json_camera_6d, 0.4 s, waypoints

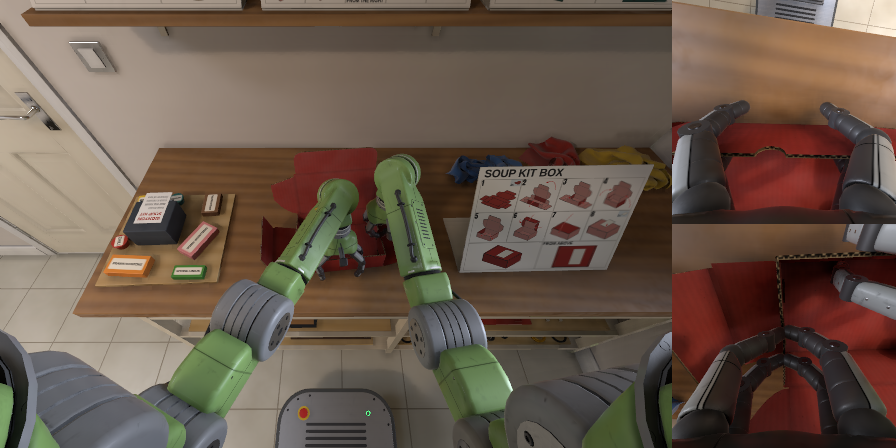R 121 13 819, -2 45 89, -100 8 -6, 0, tips 17 -4 145, 18 6 147, -18 5 144, -18 -5 145. L 9 126 803, 2 74 68, -99 9 -7, 78, tips 19 48 147, 18 -46 146, -18 -49 146, -18 47 147. Base. Head 0 55. Camera 751, 0 -58 -82
{"right": {"position": [0.121, 0.013, 0.819], "rotation": [0.097, 0.892, -0.442, -0.995, 0.078, -0.061], "gripper": 0.000, "thumb": [0.017, -0.004, 0.145], "index": [0.018, 0.006, 0.147], "middle": [-0.018, 0.005, 0.144], "ring": [-0.018, -0.005, 0.145]}, "left": {"position": [0.009, 0.126, 0.803], "rotation": [0.109, 0.671, -0.734, -0.994, 0.090, -0.066], "gripper": 0.078, "thumb": [0.019, 0.048, 0.147], "index": [0.018, -0.046, 0.146], "middle": [-0.018, -0.049, 0.146], "ring": [-0.018, 0.047, 0.147]}, "base": [0.000, 0.000, 0.000], "head": [0.000, 0.961]}

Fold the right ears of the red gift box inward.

{"right": {"position": [0.120, 0.024, 0.832], "rotation": [0.097, 0.879, -0.467, -0.995, 0.077, -0.062], "gripper": 0.000, "thumb": [0.018, -0.001, 0.145], "index": [0.018, -0.001, 0.144], "middle": [-0.018, 0.000, 0.144], "ring": [-0.018, 0.001, 0.144]}, "left": {"position": [0.009, 0.136, 0.812], "rotation": [0.108, 0.648, -0.754, -0.994, 0.094, -0.061], "gripper": 0.084, "thumb": [0.019, 0.051, 0.147], "index": [0.018, -0.051, 0.147], "middle": [-0.018, -0.053, 0.147], "ring": [-0.018, 0.043, 0.148]}, "base": [0.000, 0.000, 0.000], "head": [-0.001, 0.961]}
